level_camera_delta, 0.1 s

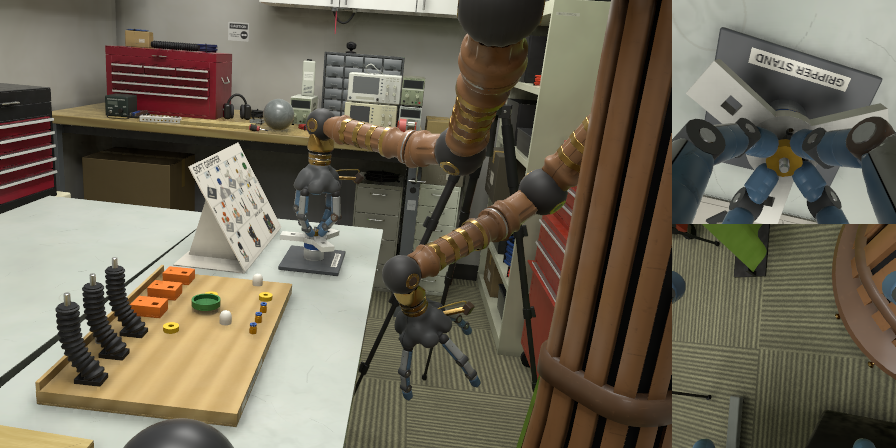R 290 691 1278, 42 85 30, -66 52 -54, 195, tips 0 -110 179, 109 0 179, 0 109 179, -109 0 179. L -22 475 1564, 0 100 -1, 82 -1 -57, 23, tips 0 21 177, 20 0 176, -1 -21 177, -22 2 177. Base. Camera 1311, 2 28 96, 100 -7 0

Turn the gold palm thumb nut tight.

R500500500500500500500i500500500m500500500r500500500 L497499501501550500485t500483490i476501485m502527483r528494482 B500500500
